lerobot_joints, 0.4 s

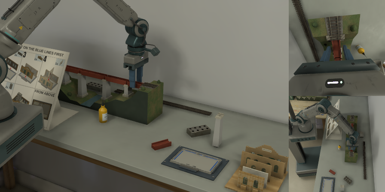R joints 36 43 0 90 0 48 66, 516 -339 135, -1 0 -100, -98 22 1, 40. Torso joints 582. Camera -1038 -855 788, 88 27 -40, 30 -95 2
{"j1.pos": 36.4, "j2.pos": 42.7, "j3.pos": -0.2, "j4.pos": 89.7, "j5.pos": 0.0, "j6.pos": 48.1, "j7.pos": 65.8, "grip.pos": 37, "t1.pos": 581.9}

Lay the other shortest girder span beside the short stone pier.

{"j1.pos": 38.4, "j2.pos": 36.8, "j3.pos": 0.5, "j4.pos": 88.4, "j5.pos": -0.6, "j6.pos": 55.2, "j7.pos": 59.8, "grip.pos": 37, "t1.pos": 581.9}
